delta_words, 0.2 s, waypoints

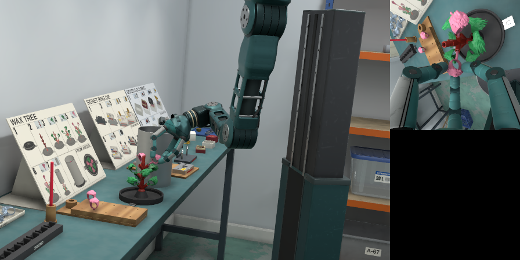R -82 424 1707, -47 81 -35, 82 55 17, 22, tips 0 -23 152, 19 11 152, -11 6 153. Base. Camera 570, 2 19 98, 100 -8 0

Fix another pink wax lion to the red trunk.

R left 4 down 5 away 2 tipaway 1 tipleft 1 close 15t500502499i497497498m503498498 B500500500
